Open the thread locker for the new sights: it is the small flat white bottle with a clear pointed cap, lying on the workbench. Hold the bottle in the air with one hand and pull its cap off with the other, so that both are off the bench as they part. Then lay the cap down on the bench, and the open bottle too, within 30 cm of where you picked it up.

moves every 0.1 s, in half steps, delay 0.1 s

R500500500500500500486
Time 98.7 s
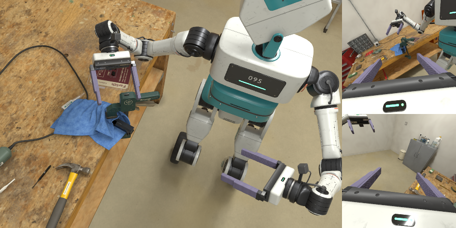C557 R489750417526535410406488468128e507784511 L583745363422532553561523576128e681765370

R494504501502504498500
R486512502503508495473
R475522506507516493500
R465530512510522488488
R458538517512526486500
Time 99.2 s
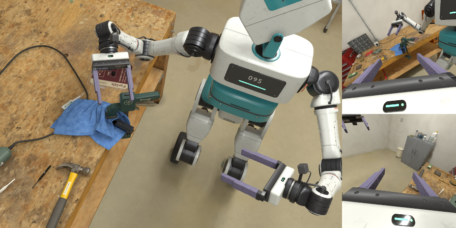C557 R484755419519538410403495478089e510785513 L583745363422532553561523576128e681765370

R453546522514530486487
R452550526514532486500
R450550530514532488487
R449554537515532490500
R451558545515532490487
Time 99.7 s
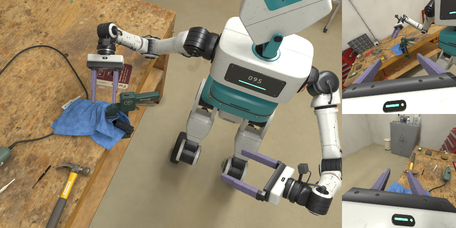C557 R472766425500547412400508504063e515786517 L583745363422532553561523576128e681765370

R451558550515532490500
R450558555517532491500
R451558563517534493500
R453558571517534495500
R456554576518532497500
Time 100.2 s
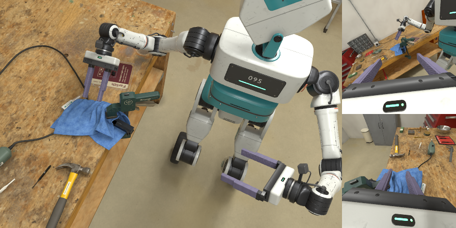C557 R459782441479560423407513535050e523788523 L583745363422532553561523576128e681765370

R457548584518532501500
R465538585517530503500
R474526579515526506500
R482516564513520506500
R487506547511514506500
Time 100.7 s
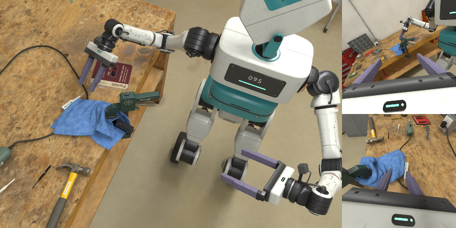C557 R449793462459569441420504560050e532788529 L583745363422532553561523576128e681765370

R494502527507508505500
R498500511
hold
hold
R500502500500500500479
R496516499
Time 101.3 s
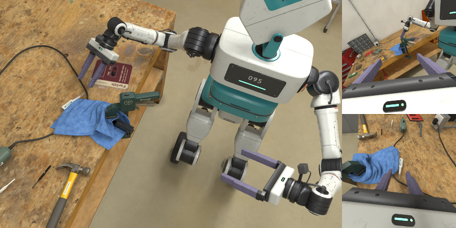C557 R448793467454571446423500564050e535787530 L583745363422532553561523576128e681765370

R489532498
R485546496
R485552492
R484550490
R486544488
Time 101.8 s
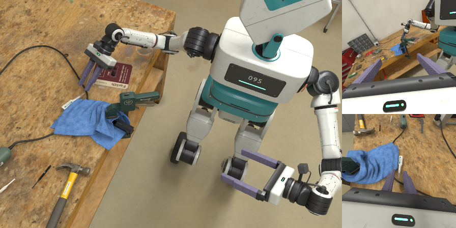C557 R445802466454571446423500564029e537790528 L583745363422532553561523576128e681765370

R488538490500502500500
R489532492
R492524491
R495518493e498508488
R497510496
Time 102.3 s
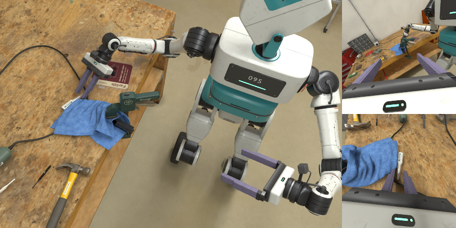C557 R442812463454571446424500565029e538792526 L583745363422532553561523576128e681765370

hold
hold
R500500500500500500471
hold
hold
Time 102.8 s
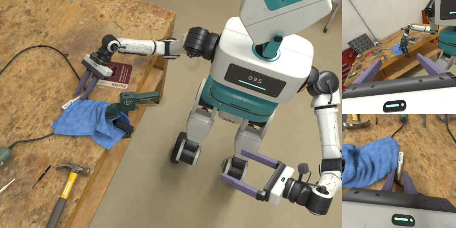C557 R441813463454570446424500565029e538793525 L583745363422532553561523576128e681765370

hold
hold
hold
R500498500 L498500500500500500492
R500484500 L490502504
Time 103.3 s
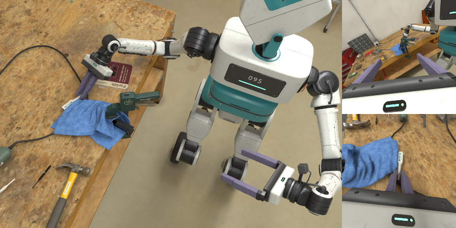C557 R441813463454570446424500565015e538793525 L583745363422532553561523576128e681765370

R502466500500498500500 L481504507498498498483
R506452497501488504500 L472506513496498499500
R511446494502478510500 L462508516496498499475
R515444492502472512500 L451510520494498499500
R516446487502468512500 L443512523493498497467
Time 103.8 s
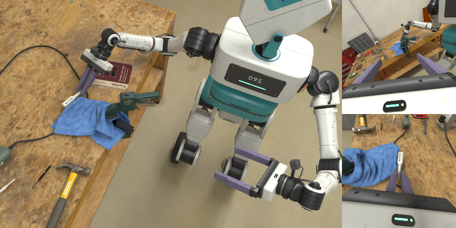C557 R443802462457569442417495556015e534789528 L575747366421534551560524576116e676765370

R519450483502466512500 L439514526493498497500
R521452478500466512500 L437514526493498497492
R524456474500466512500 L437512526493498497500
R526460471502466512500 L437512526493498497491
R527464467502466512500 L437516526495498497500
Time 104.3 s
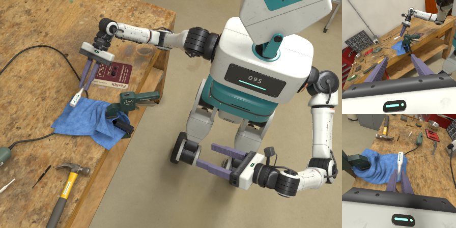C557 R448790457468566432406485531015e529784530 L560750372422539548560527575086e668765370

R528466463502466512500 L437516524495498497492
R530470459500466512500 L437514524493498497500
R531472456500466512500 L439514526493498497491
R533474454500466510500 L439514526493498497500
R533476452502466510500 L437516526491498497492
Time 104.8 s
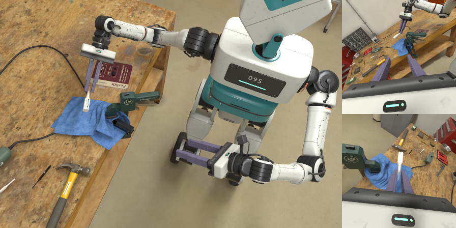C557 R456781447483564425404474499015e521781529 L543754379423544545560529575060e656762370

R534478448502466510500 L437516526491498497500
R536480446500464510500 L437516524491498497492
R535482444500464510500 L439516524490498500500
R537484443500466510500 L437516526490498500500
R539484441500466510500 L439516526488496498500e450490518
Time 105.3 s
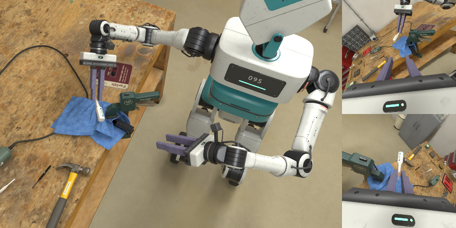C557 R466776433502564424412465468015e510776525 L526758387423550541560533573044e643759372

R537484443500466510500 L439518524486496498500
R537484443500468510500 L445518521486496500500
R538486445500468510500 L450514518488496500500
R535484454500470510500 L458510517488496500500
R531484465500474510500 L466510514488496500500
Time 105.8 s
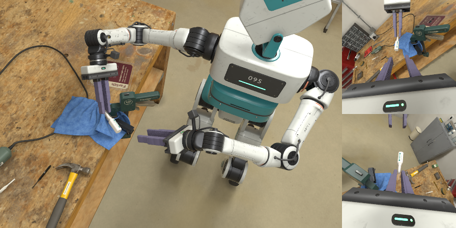C557 R477771416521566428433457440015e497766517 L509763393423555531558542570044e629754378

R522486476499482508500 L473508510490496502500
R516490485499488504500 L481506507492498501500
R507494495498494502500 L490502504
hold
hold
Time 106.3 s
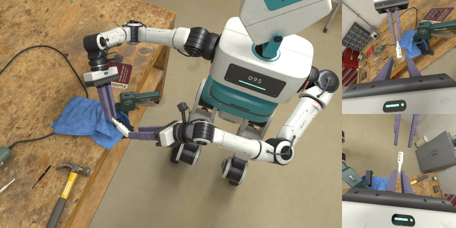C557 R482769411526567431443453432015e494763514 L503765396422557526557547567044e626753380

hold
R500500500
Le506480489
Le515456477
L500500500e514444475
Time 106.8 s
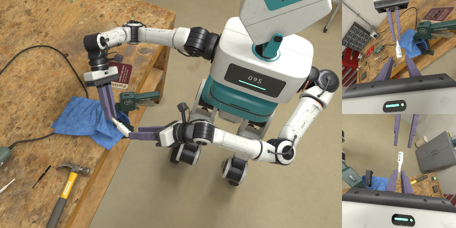C557 R482768411526567431443453433015e494763514 L503765395422557526557547568044e627752379

Le513444480
Le512444484
Le508444489
L492506501e498460498
L479516506
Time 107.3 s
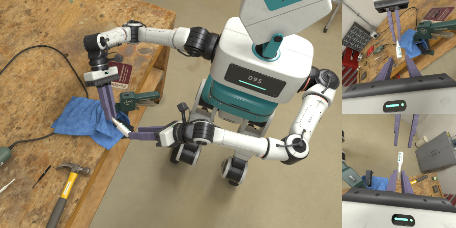C557 R482769411526567431443453433015e494763514 L503765396422557526557547568044e630735374

L469524511
L466528514
L469526511500498500500
L475520508
L484512503
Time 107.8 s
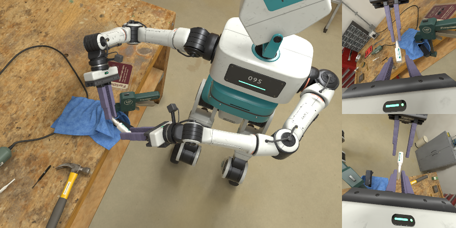C557 R482769411526567431443453433015e494763514 L495772398422557526556546568044e623738379

hold
hold
L500500500500500502460
L500500500500500500460
L500500500500500500460
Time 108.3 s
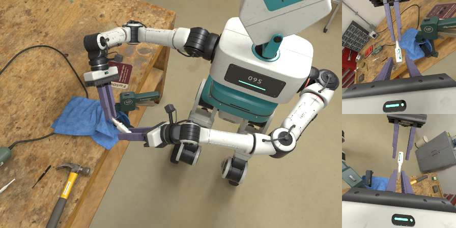C557 R482769411526567431443453433015e494763514 L494773398422557526556547568037e622738380

L500500502500500500463
hold
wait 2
R496500503
R491498508
R482498515
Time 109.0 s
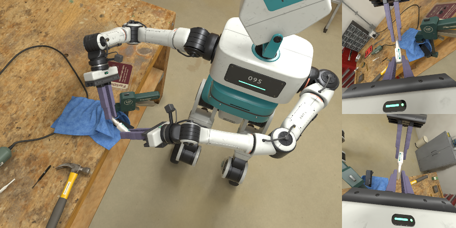C557 R481768412526567431443453432015e494763514 L494773399422557526556547568020e622738380

R473498521
R474498525
R472498527
R474498525
R479498518
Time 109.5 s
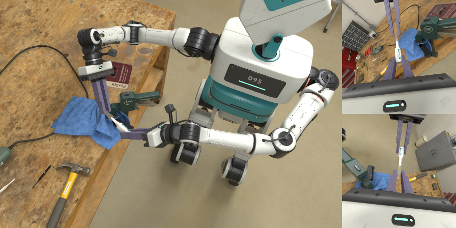C557 R475768418526567431443453433015e495764515 L494773398422557526556547568020e622738380

R486498512
hold
hold
R498502500
R487506508501504496500
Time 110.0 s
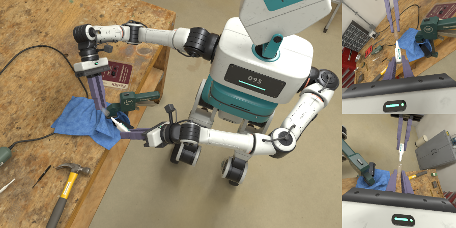C557 R472767420526567431443453433015e494764515 L494773398422557526556547568020e622738380

R474510516503510493500
R456522527502518489500
R441534536504526485500
R430546540505530481500
R424552541505532481500
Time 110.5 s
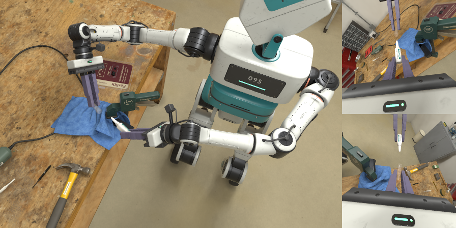C557 R463772425523567429431459440015e496766516 L494773398422557526556547568020e622738380

R420554541505532481500
R416556542505532481500
R415556540507532481500
R417554540507532483500
R419552540506532485500
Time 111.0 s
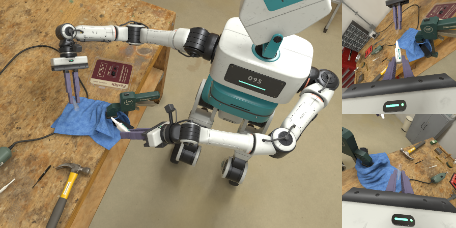C557 R439788438514566426409479464015e495765515 L494773398422557526556547568020e622738380

R423550539506532485500
R431546536506530487500
R440540532506528489500
R450536528505526491500
R457534523505524491500
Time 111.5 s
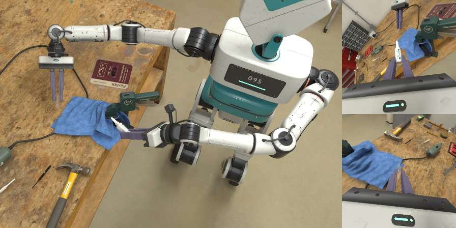C557 R421801448503568427401494490015e492761512 L494773398422557526556547568020e622738380

R467532520505520491500
R472530517503518493500
R478530516504514497500
R484530513502508500500
R489528508500504500500
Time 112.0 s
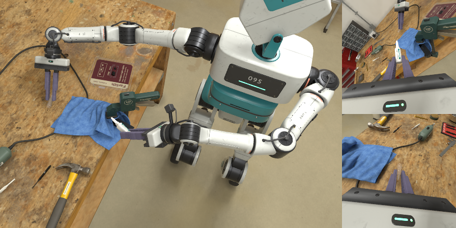C557 R413809452496570429400500505015e490760509 L494773398422557526556547568020e622738380

R492522503500502500525
R498512502
hold
R500502500
hold
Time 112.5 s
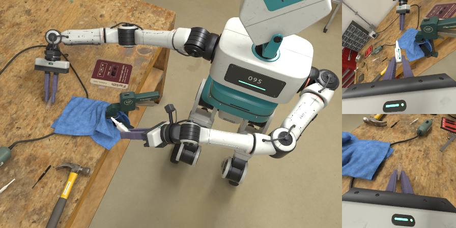C557 R412813454495570429400500507016e490761508 L494773398422557526556547568020e622738380

hold
hold
hold
R504486497
R509468494500498500500
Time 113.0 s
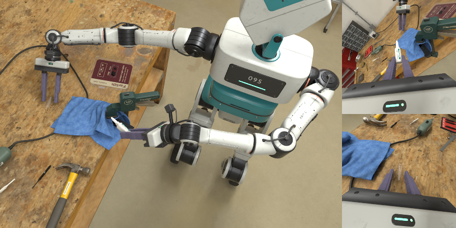C557 R412813454495571429400500507040e490761508 L494773398422557526556547568020e622738380

R526450486498490502500
R543438477497482505504
R560436468495474509500
R570440460494468511500
R578446457494468511500
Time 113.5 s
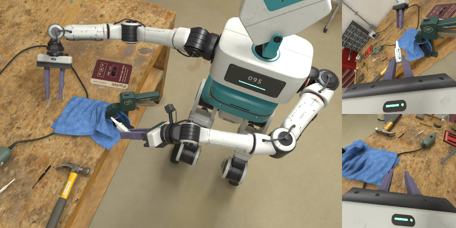C557 R420800449501569428400496495040e493761514 L494773398422557526556547568020e622738380

R582450454494468513500
R582450454494468513500
R582452454494468513500
R582454454492468515500
R584456454492470515500
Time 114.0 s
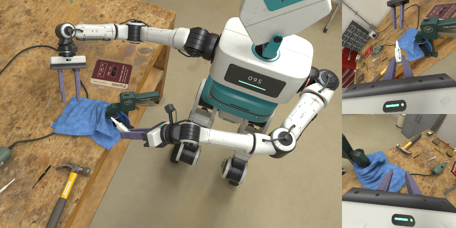C557 R444785436514567427409480464044e498766518 L494773398422557526556547568020e622738380

R582456454494470515500
R582456454494472515500
R582456454495472517500
R582458454495474517500
R580458455494476515500
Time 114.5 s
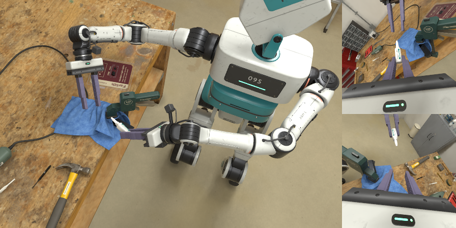C557 R464774424521567428423466445044e498767518 L494773398422557526556547568020e622738380

R576458457496476515500
R569462460496480513500
R559468466498484511500
R545476476497488507500
R530482483499494504500
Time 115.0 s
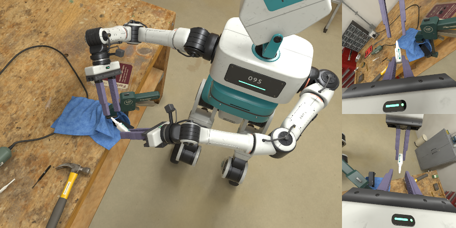C557 R484764413526568431441455433044e494763514 L494773398422557526556547568020e622738380

R517492491
R506498497498498500500
hold
hold
R504510487
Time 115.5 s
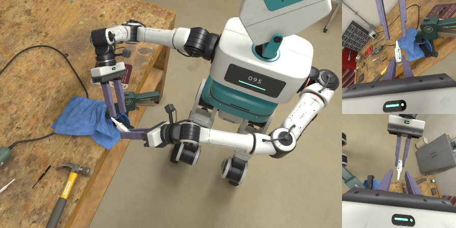C557 R488762411526568431444453432044e493761513 L494773398422557526556547568020e622738380

R510522476e498490502
R511530470
R511532470 L500500500
R510526474
R507518481
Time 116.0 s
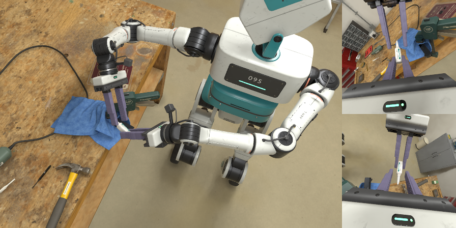C557 R490768405527568431444453432044e492760513 L494773398422557526556547568020e622738380

R505508491
R502502498
hold
R500500500500500500460
R500500500500500500460
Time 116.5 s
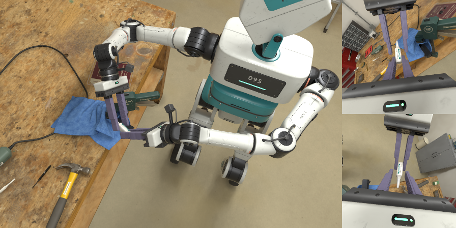C557 R491770403526568431444453432044e492759513 L494773398422557526556547568020e622738380

R500500500500500500460
R500500500500500500470
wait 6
L500500498500500500530
hold
hold
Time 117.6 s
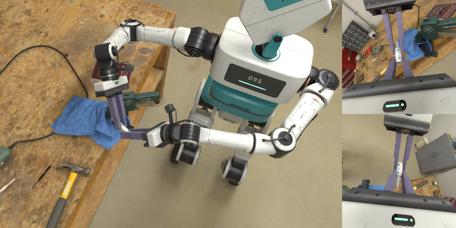C557 R491770402526567431444452432020e492759513 L494773398422557526556547568020e622738380

hold
hold
hold
R493500505500504498500 L506494499500500500520
R482502513499508496500 L519486495
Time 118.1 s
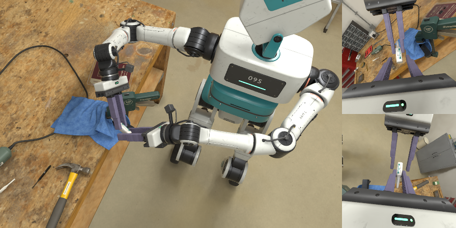C557 R491770403526568431444453432020e492760513 L494773398422557526556547568060e622738380

R468506526501514494500 L537474488
R453512536500522490500 L554462481
R441518546500528488500 L562454480
R432524554500532488500 L560456482
R426526557500534486500 L550464486
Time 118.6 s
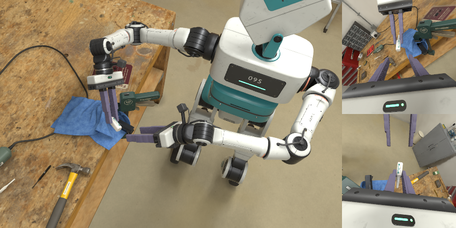C557 R479773412519565427428458445020e500769518 L507763394421556525556547568070e636733371

R423526559500534486500 L537474488
R421528562500532488500e530514521 L521484493
R421530562500532488500
R421530564500534488500 L502498500
R421530564502534488500
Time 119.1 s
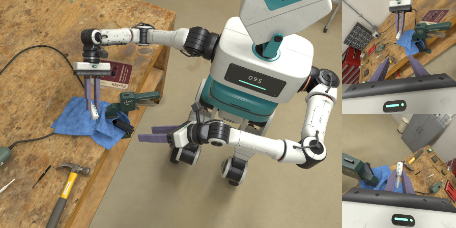C557 R460780427505563423411467467020e507773523 L513758392422557526556547568070e641730369

R421530564502534488500
R422530565500534488500
R423530565500534488500
R425532563502534488500
R427532561502534488500
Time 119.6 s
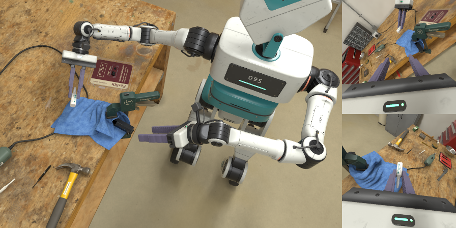C557 R437789446487564424402481500020e510774525 L513758392422557526556547568070e641731369

R431534560500536490500
R435534559500534490500
R438534557502532489500
R445532549502530489500
R453532544502530489500
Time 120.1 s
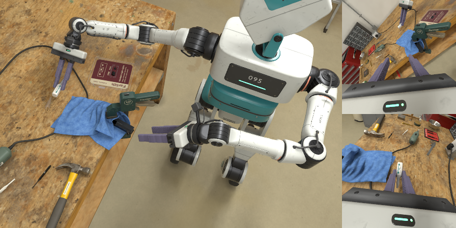C557 R421797461474566430404491527020e509773525 L513758392422557526556547568070e641731369

R458530539501528492500
R465528536501524494500
R472526529501520494500
R476526524501518494500
R481526519501514496500
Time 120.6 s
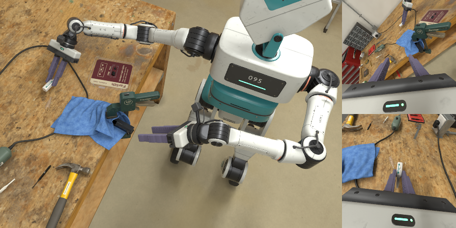C557 R410805471463569438413498549020e508773525 L513758392422557526556547568070e641731369

R484528517502510498500
R490528512
R493526507
R497518505500500500524
hold
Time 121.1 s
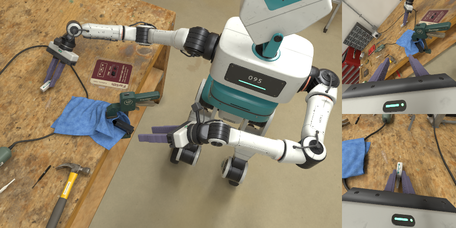C557 R406813475460571441417500556020e507773523 L513759392422557526556547568070e641731369

hold
hold
hold
hold
hold
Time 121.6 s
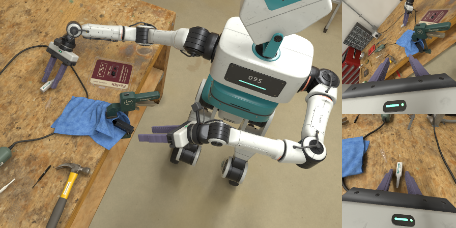C557 R406813475460570441417500556043e507773523 L514758392422557526556547568070e641731369

hold
R502490500
R502474500
R503452504
R506440509500500500526
R510426515e498484512
